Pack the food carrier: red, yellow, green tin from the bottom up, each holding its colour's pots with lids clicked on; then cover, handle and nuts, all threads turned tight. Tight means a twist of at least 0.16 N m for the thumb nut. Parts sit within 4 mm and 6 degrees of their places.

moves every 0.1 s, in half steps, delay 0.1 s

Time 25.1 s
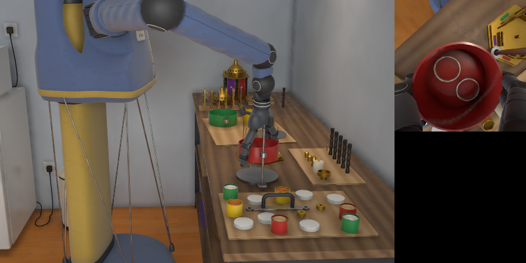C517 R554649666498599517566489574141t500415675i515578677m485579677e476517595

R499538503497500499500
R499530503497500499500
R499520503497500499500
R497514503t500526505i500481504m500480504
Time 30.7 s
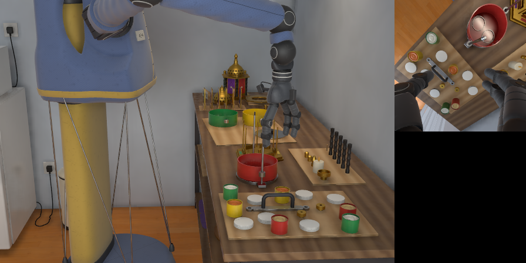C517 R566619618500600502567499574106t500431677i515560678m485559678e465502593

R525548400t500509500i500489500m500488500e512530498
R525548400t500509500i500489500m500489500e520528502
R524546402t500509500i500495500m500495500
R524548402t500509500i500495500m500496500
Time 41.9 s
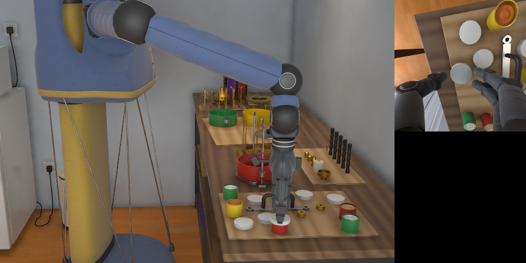C517 R557651560500600501518499598062t500457677i515541678m485541678e458524587

hold
hold
hold
R499510503
R501522502
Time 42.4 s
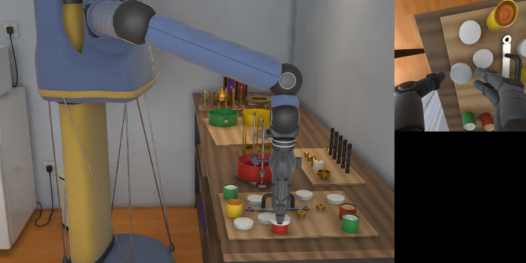C517 R557651560500600501518499598063t500456677i515542678m485542678e458524587

R501522502
R499510503
R497502503
hold
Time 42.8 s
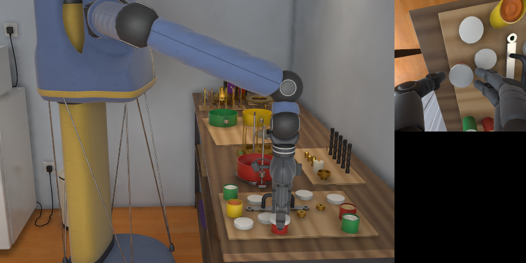C517 R558655560500600501518499598063t500456677i515542678m485542678e459526587

hold
Rt500508500i500491500m500492500
Rt500512500i500488500m500488500
Rt500512500i500487500m500488500
Ri500499500m500493500
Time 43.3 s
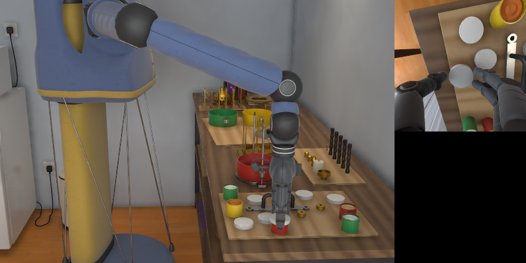C517 R557655560500600501518499598051t500462677i515536679m485537678e459526587

Rt500503499i500497499m500500499
R499498503t500506498i500495498m500498499
Rt500508497i500492497m500496498
Ri500493498m500495499
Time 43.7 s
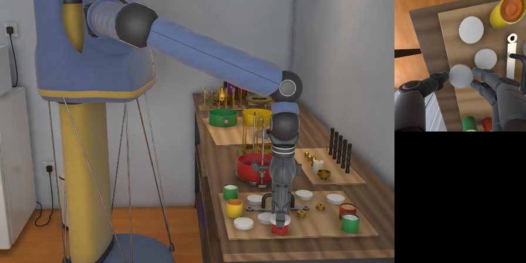C517 R557656560500600501518499598048t500464677i515535678m485535678e459526587

R499488503t500509498i500492498m500494499
R499472503
R495448510
R486424523e484472497
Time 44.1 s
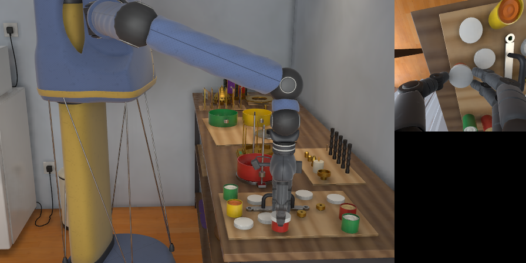C517 R558652560500600500518499598048t500464676i515535678m485534678e459526587

R475422548
R462442579
R451464597
R449476604
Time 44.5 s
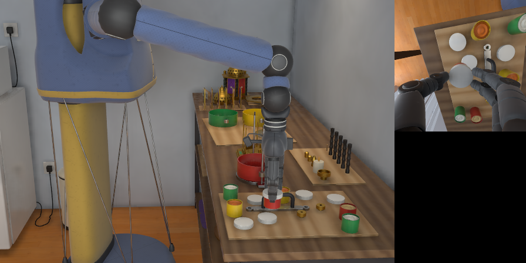C517 R552639572501600500518500598048t500464676i515535678m485534678e449520584

R450480608503500501500e457500490
R452480609e471498494
R457482612e475500495
R466484613e491502499
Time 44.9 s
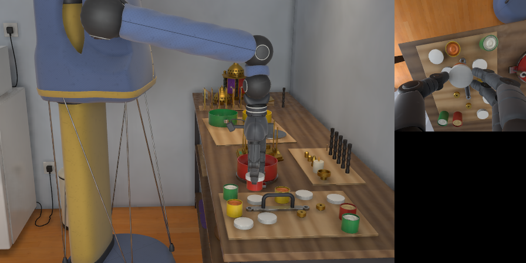C517 R542636594501600500518500598048t500464676i515535678m485534678e438520582

R475486615e504498501
R483488619e520492504
R493490619
R502492621
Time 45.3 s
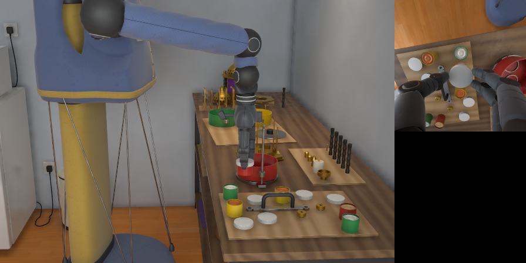C517 R537633617501600500518500598048t500464676i515535678m485534678e438519582

R510494620
R519496620e573490519
R522496617e579484524
R524496616e585484530
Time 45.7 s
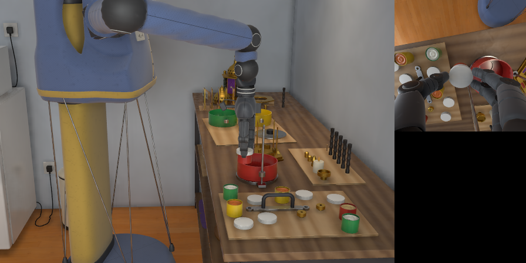C517 R540633642500600500518500598048t500464676i515535678m485534678e451517585

R523502608e581492531
R520508592e572500530
R512514565e545506517
R504520532e521510508
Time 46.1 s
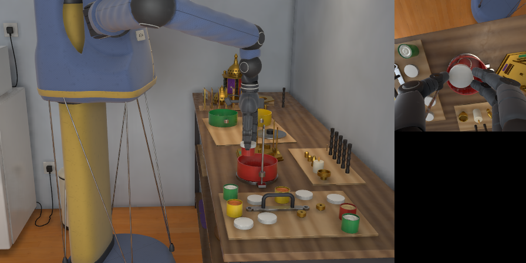C517 R546635663500600500518500598048t500464676i515535678m485534678e472514593

R499518511
hold
hold
R499496503
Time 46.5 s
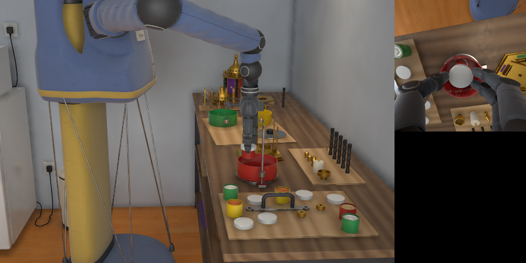C517 R546637664500600500518500598048t500464676i515535678m485534678e473515594

hold
hold
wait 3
R501518502500500506500
R504540501498500513500
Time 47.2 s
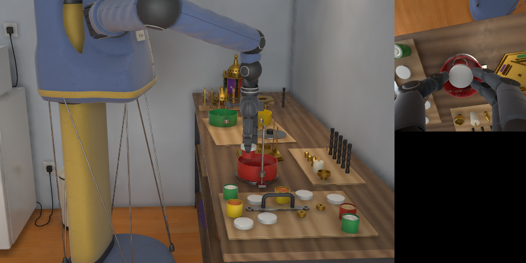C517 R546638664500600501518499598048t500464676i515535678m485534678e474516594

R504552501498500513500
R503548501
R498538501
R497524503500500500500
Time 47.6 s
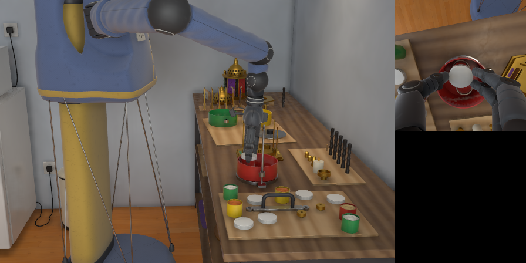C517 R546649664492600500518502598048t500464676i515535678m485534678e480521597

R499514503
R499510503e505502503
R499506503e503500501
hold
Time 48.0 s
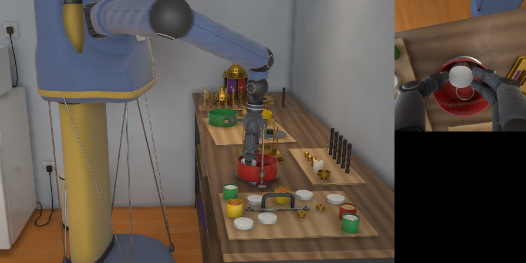C517 R546653664492600500518501598048t500464676i515535678m485534678e482521598

hold
hold
hold
hold
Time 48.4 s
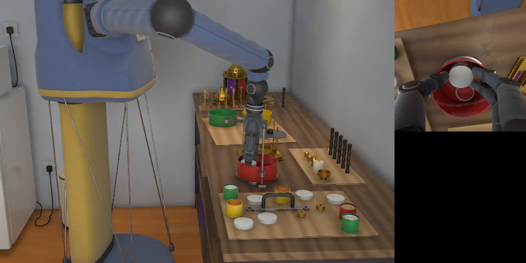C517 R546653664492600500518501598048t500464676i515535678m485534678e482521597

Rt500504499i500496499m500497499
Rt500501500i500499500m500499500
Rt500498500i500502500m500502500
Rt500497500i500503500m500503500
Rt500496500i500504500m500504500
Ri500503500
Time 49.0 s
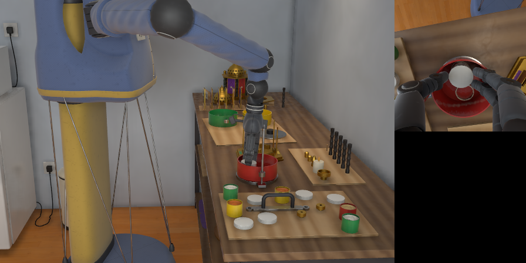C517 R546653664492600500518501598051t500463676i515537678m485537678e482521597

Rt500496500i500503500
Rt500495500i500503500
hold
Rt500494501i500503500
R498492501t500494501i500504500
R496480501t500493501
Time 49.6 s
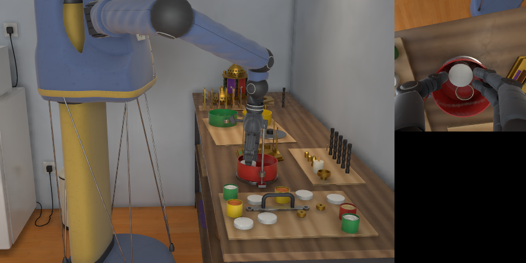C517 R547653664492600500518501598054t500462676i515538678m485539678e482521597

R496456501499500498500i500502500
R496430501501500496500t500495500i500499500
R497410503501500496500t500498500
R497394503501500496500t500502500e470454492
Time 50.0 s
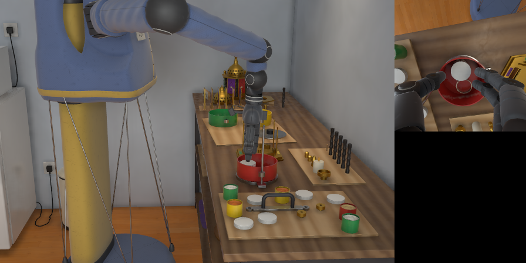C517 R546642664494600501518500598062t500456677i515541678m485539678e478518596

R499388504501500496500t500503500i500499500e469450493
R501384504501500496500t500503500e466454492
R518396503501496496500t500497500i500504500m500505500e482442503
R548416500499488496500e512418524
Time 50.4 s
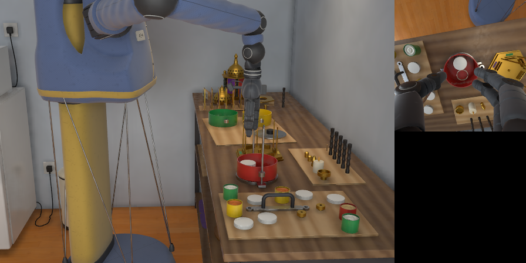C517 R548617664499600501517499599060t500458677i515540678m485540678e470505594

R579454498499482498500i500504500e539424538
R599494494500476500500e562460544
R602522483498474501500e566496538
R597532468499472498500m500501500e558512532
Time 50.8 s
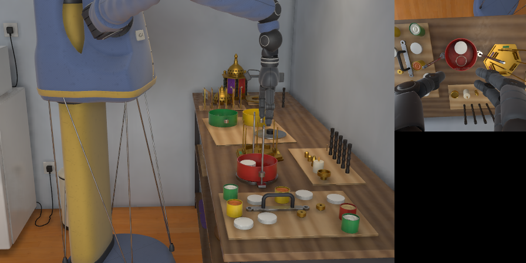C517 R564613663499600501503499600067t500455677i515544678m485544678e478494601

R588534452499472498500e544524520
R579534438499472496500e538536513
R572536429499474496500
R566538423499474498500
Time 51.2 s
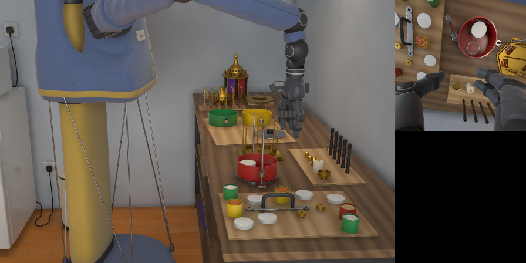C517 R583621651499600501483498599067t500455677i515544678m485544678e489497607

R562536418497474499500
R559536414497474497500
R556536411497474497500
R554534412497474497500e534544516
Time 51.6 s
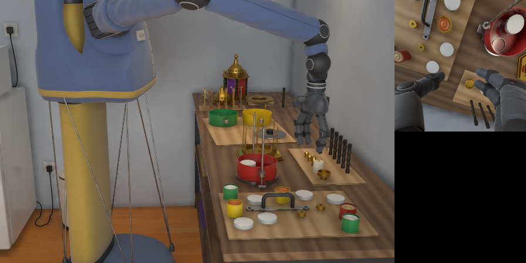C517 R598630631499600501463498593067t500455677i515544678m485544678e498504611

R552538412499476498500e538548520
R551546415499476498500e546550527
R543552430497480499500e544556528
R526560456497486499500e534558521
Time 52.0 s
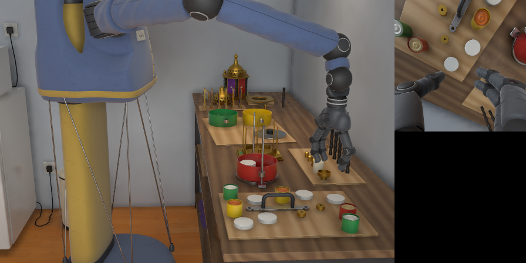C517 R608638616499600502449497586067t500454677i515544678m485544678e504510615

R511556476e523558512
R503540489497498497500e512546505
R497522499e507536502
R497508503e505522503
